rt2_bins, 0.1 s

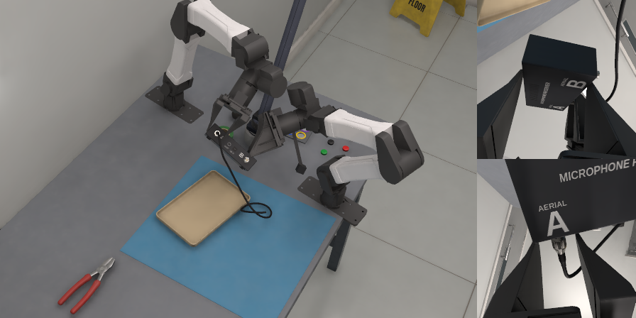R 245 19 221, 81 -1 -58, -27 88 -39, 42. L 181 95 143, 81 -54 -22, 50 46 73, 74. Camera 1170 733 1395, -56 -38 -74, -62 79 6

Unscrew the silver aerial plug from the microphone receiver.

0 127 129 127 129 129 129 221 128 127 128 127 128 128 19
